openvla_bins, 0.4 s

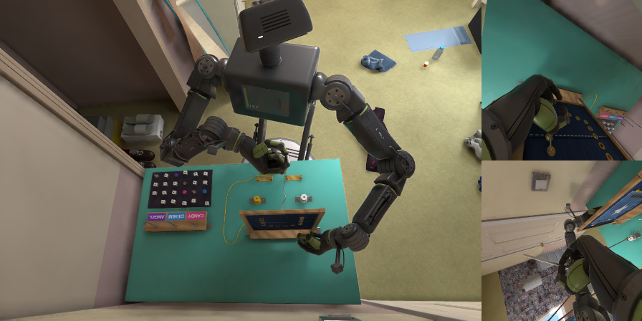R 131 -11 734, 93 -15 -34, 28 89 37, 0, tips 16 36 106, 19 50 108, 7 45 63, -10 43 56, -22 42 51. L 198 282 997, -84 -13 52, -31 -67 -67, 6, tips 18 -32 107, 18 -62 108, 6 -43 74, -10 -40 66, -22 -39 60. Base. Camera 1206, -14 -40 -91

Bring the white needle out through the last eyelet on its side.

147 158 194 169 127 109 0 128 128 128 128 128 128 128 128 128 128 128 128 128 128 128 124 122 129 140 118 119 15 128 128 128 128 128 128 128 128 128 128 128 128 128 128 128 128 128 128
